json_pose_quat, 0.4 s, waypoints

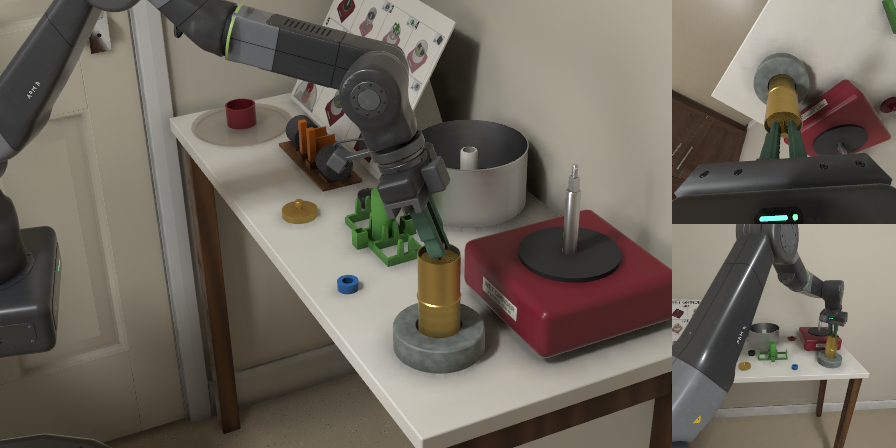R 702 -345 941, 31 -17 -94, 48 88 0, 11. Base. Camera 387 -1557 1683, 13 86 -49, 98 -17 -5
{"arm": {"position": [0.702, -0.345, 0.941], "rotation": [0.175, 0.242, 0.953, -0.045], "gripper": 0.011}, "base": [0.000, 0.000, 0.000]}

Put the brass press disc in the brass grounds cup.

{"arm": {"position": [0.701, -0.345, 0.930], "gripper": 0.000}}
